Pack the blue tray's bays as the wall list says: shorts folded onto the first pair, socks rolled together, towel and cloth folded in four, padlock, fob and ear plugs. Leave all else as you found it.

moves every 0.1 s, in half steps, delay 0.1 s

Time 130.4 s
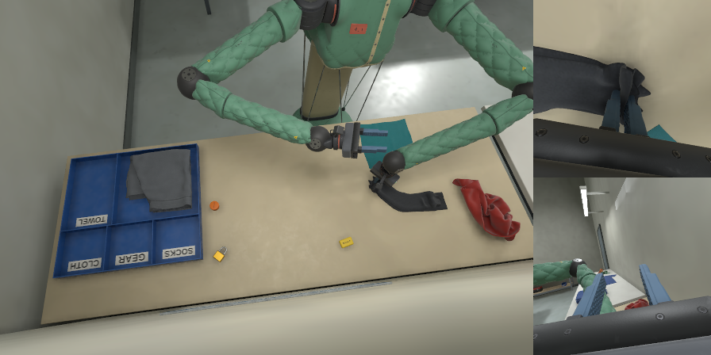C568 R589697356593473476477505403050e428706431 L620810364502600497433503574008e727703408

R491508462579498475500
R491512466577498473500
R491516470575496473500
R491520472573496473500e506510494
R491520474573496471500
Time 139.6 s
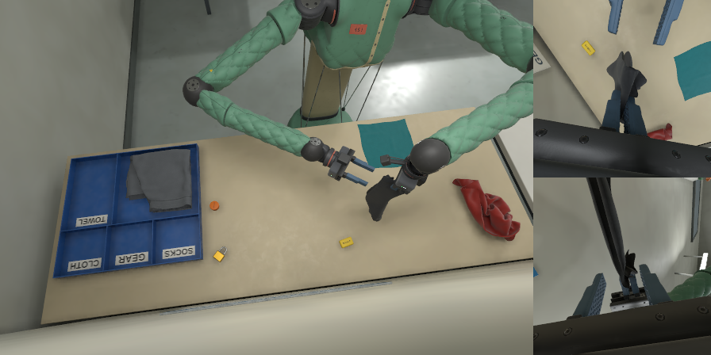C568 R582724338585498448552500585050e429721434 L599719328499600500552501585007e704662401

hold
R504496502500500500516 L494496508
L483496515
R502496504 L473496521
L465498523
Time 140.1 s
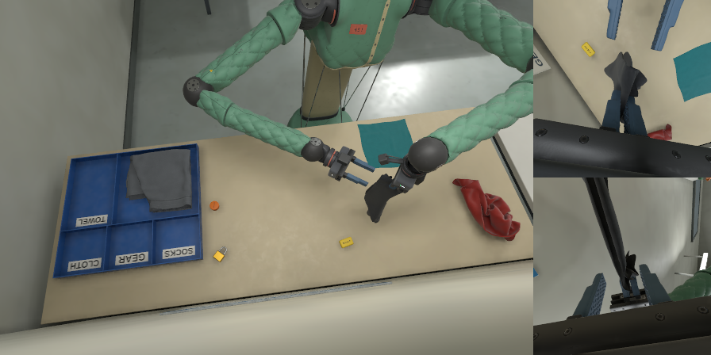C568 R582724338585498448552500585052e429721434 L597719329499600500552501585007e703662400

L461498527
L463496527e464502487
L465496527e466500489
L463496527e464504487
L467498525
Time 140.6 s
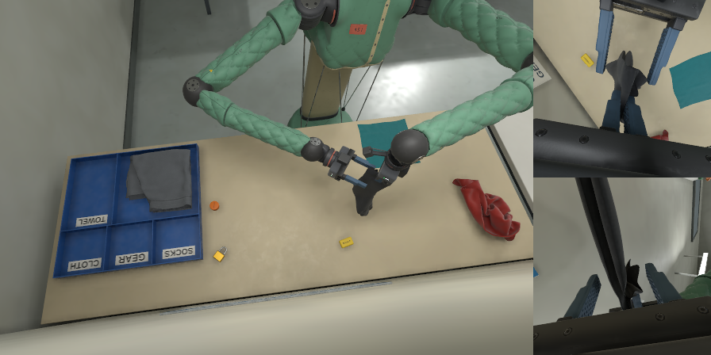C568 R582724338585498448552500585066e429721434 L586719336499600500552501585007e697661399

L471498521
L479498517
L486496513
hold
L500496504
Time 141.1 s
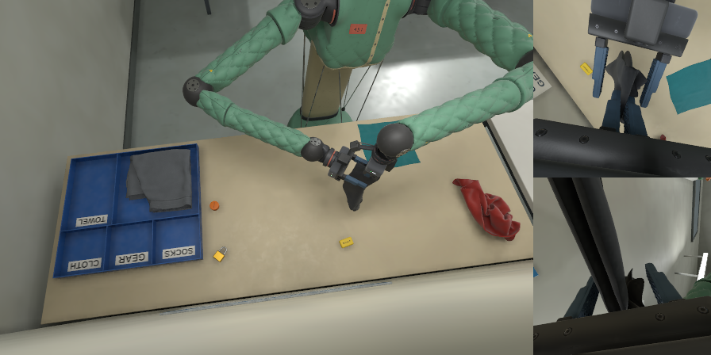C568 R582724338585498448552500585066e429721434 L578719340499600500552501585007e693661398

hold
hold
hold
hold
hold
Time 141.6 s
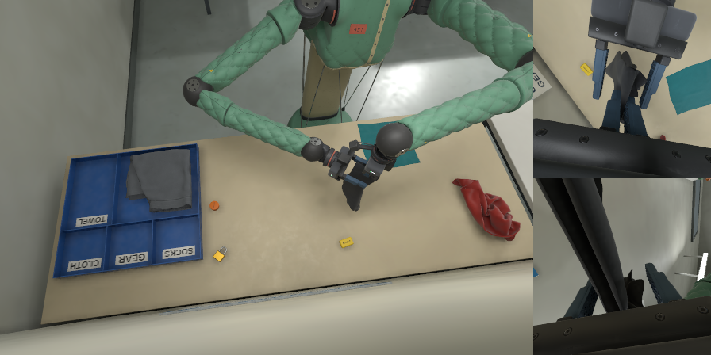C568 R582724338585498448552500585066e429721434 L578719340499600500552501585007e692661397

hold
hold
hold
hold
hold
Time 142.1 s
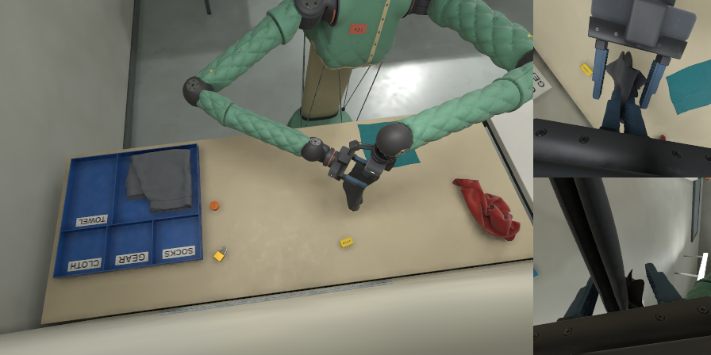C568 R582724338585498448552500585066e429721434 L578719340499600500552501585007e692661397

R502496502500500500460
R502496502500500500460
R504496504500500502460
R504496504500500502460
R502496502500500500460
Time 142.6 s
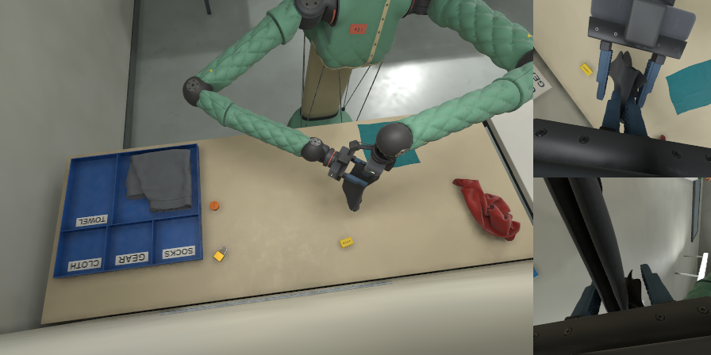C568 R582724338585499448552500585042e429720434 L578719340499600500552501585007e692661397

R502496502500500500474
hold
hold
L502498502500500500500
hold
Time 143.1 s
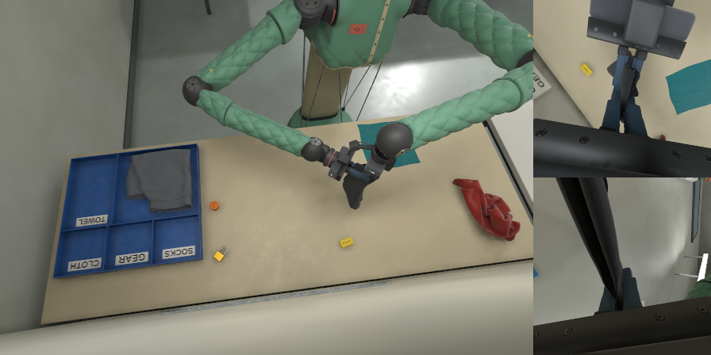C568 R582724338585499448552500585006e429719434 L578719340499600500552500585007e692661397

hold
hold
hold
hold
hold
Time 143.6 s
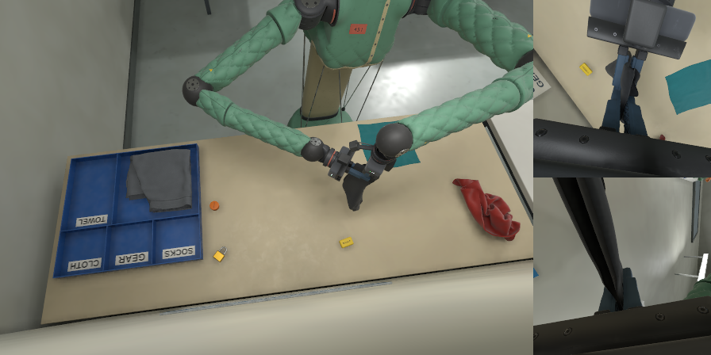C568 R582724338585499448552500585006e429719434 L578719340500600500552500585007e692661397

hold
hold
hold
hold
hold
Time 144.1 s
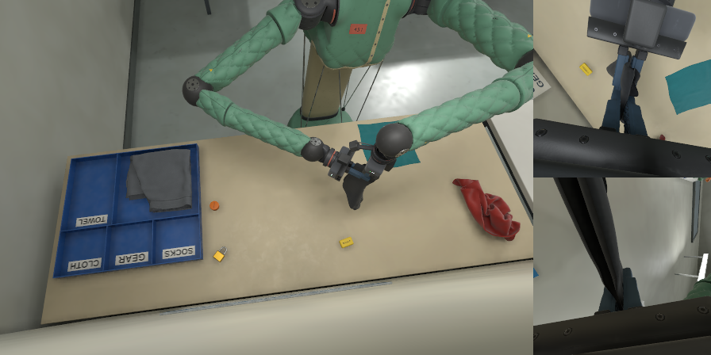C568 R582724338585499448552500585006e429719434 L578719340500600500552500585007e692661397

hold
hold
hold
hold
hold
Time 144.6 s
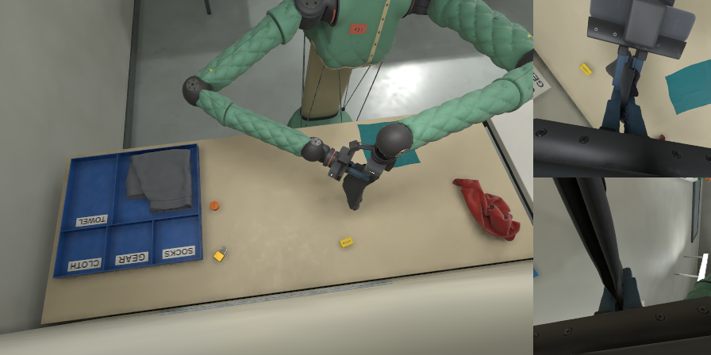C568 R582724338585499448552500585006e429719434 L578719340500600500552500585007e692661397

hold
hold
hold
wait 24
L502496504500500500529
hold
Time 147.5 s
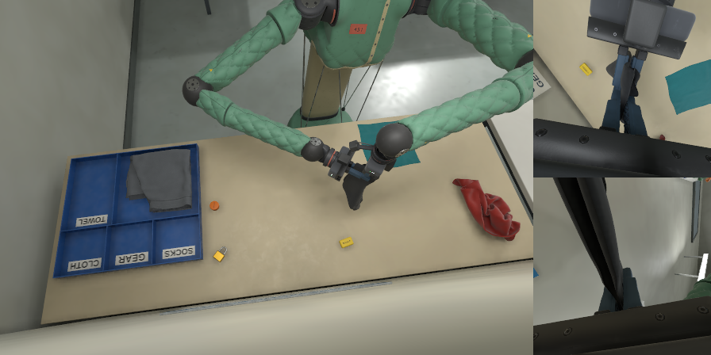C568 R582724338585499448552500585006e429719434 L578719340500600500552500585007e692661397

hold
L502498502
hold
hold
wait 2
L504476502498500500540
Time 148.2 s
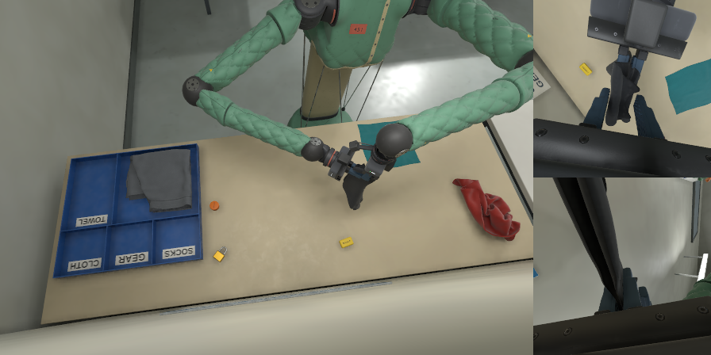C568 R582724338585499448552500585005e429719434 L578719340500600500552500585036e692661397

L508454500498500500540
L516444495500500502540e492484502
L524448489502500502524e498488504
L535464483504500506500e510506502
L545488476506500510500e522528499
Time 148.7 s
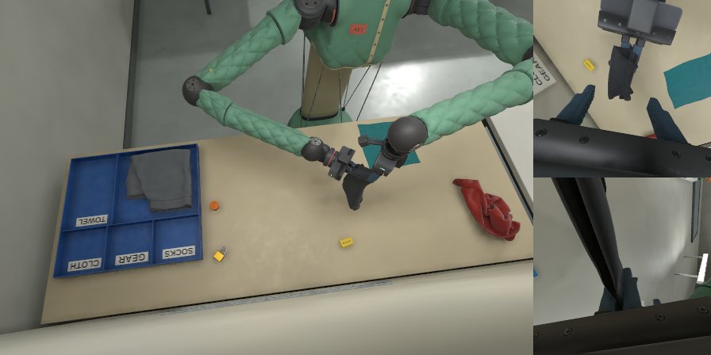C568 R582724338585499448552500585005e429719434 L582708338498600500552500585076e694656399

L559498468509500514500e530536499
L569496461509500514500
L573494461507500514500
L569498463507500514500
L565500466509500516500e522540499
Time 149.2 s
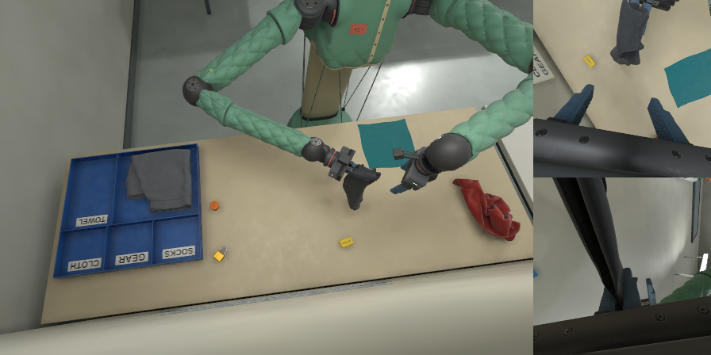C568 R582724338585499448552500585005e429719434 L599708328486599508552500585079e706662401

L557504468511500518500e516542497
L547514474511500518500e510544496
L541524478511500518500
L531522485509500514500
L520514493504500510500
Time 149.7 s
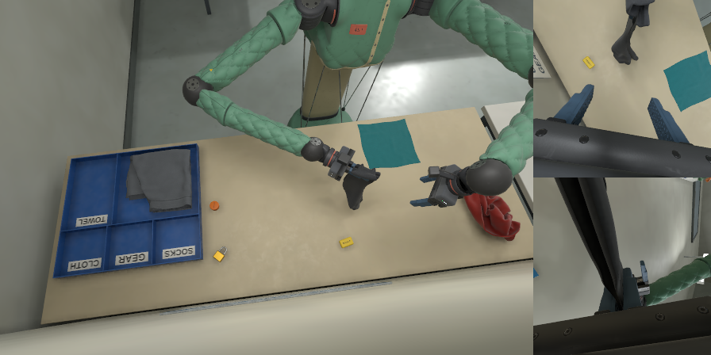C568 R582724338585499448552500585005e428720434 L612712319470594518552500585079e714672403

L510508500
hold
L502496504500500500500
L502496502
hold
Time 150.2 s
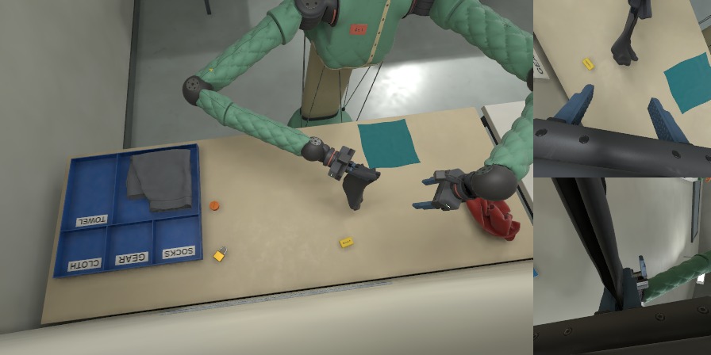C568 R582724338585499448552500585005e428720434 L614714319468593519552501585079e716676403

hold
hold
hold
hold
hold
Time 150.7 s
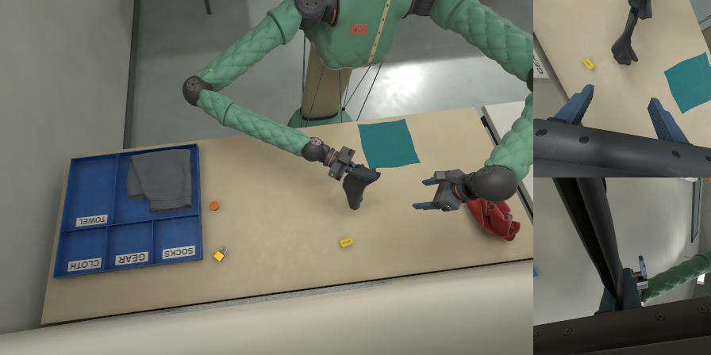C568 R582724338585499448552500585005e428720434 L614714318468593519552501585079e716676403

hold
hold
hold
hold
hold
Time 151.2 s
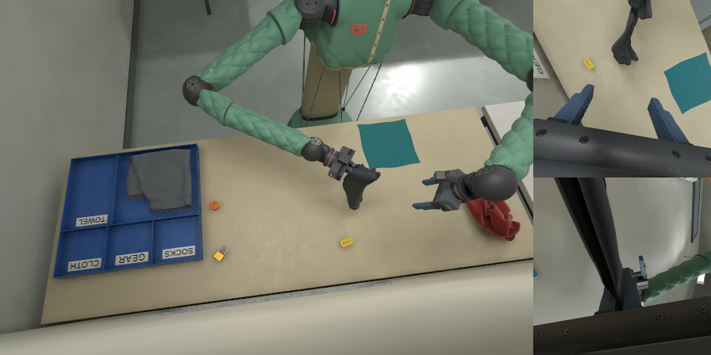C568 R582724338585499448552500585005e428720434 L614714318468593519552501585079e716676403

hold
hold
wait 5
R502496504498500500500
R502496504496500502500
R502496502492500504500
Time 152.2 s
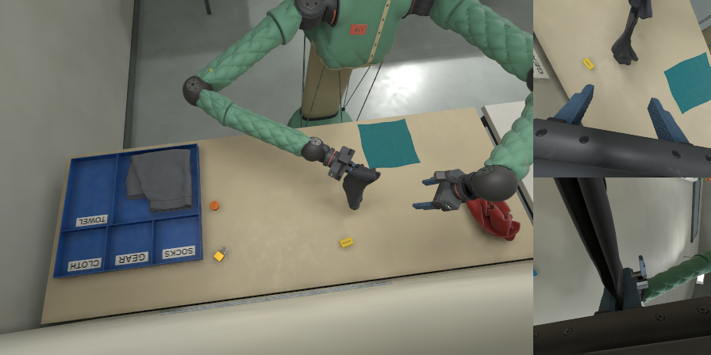C568 R582724338585499448552501585005e428720434 L614714318468593519552501585079e716676403

R502496502490500504500
R502496504488500506500
R504494504484500509500
R504492504482500511500
R502494504480500511500
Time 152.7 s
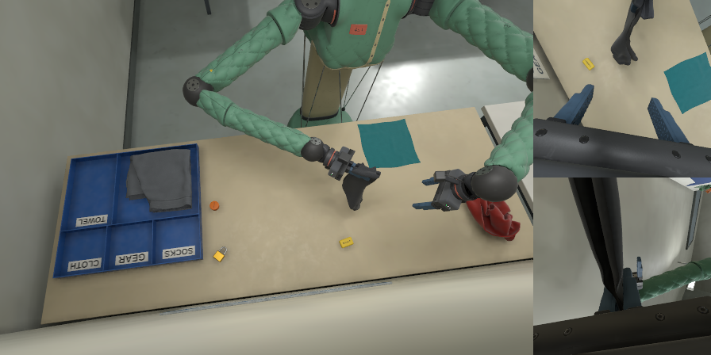C568 R582724338586498448551514585005e429720434 L614714318468593519552501585079e716676403

R502494504476500513500
R504494504472500513500
R504492504471500515500e510512492
R504492504471500517500
R504492506469500517500
